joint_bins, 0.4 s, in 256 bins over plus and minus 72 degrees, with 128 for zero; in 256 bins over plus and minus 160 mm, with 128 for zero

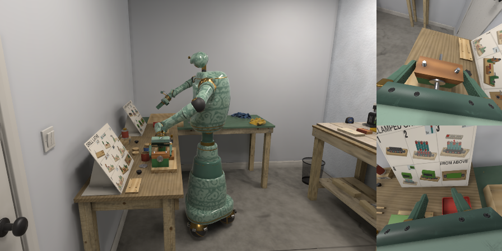R joints 58 93 -82 125 40 -30 -118, 441 -395 202, 75 16 -64, 21 -98 0, 58. L joints 52 70 -82 89 59 -105 -20, 379 635 97, 1 82 -57, 100 -1 0, 110. Torso joints 437. Base. Camera 307 2014 619, -7 -97 -24, -100 7 -1

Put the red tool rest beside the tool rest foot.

128 128 128 128 128 128 128 134 129 130 129 133 132 122 130 254 128 128 128 128
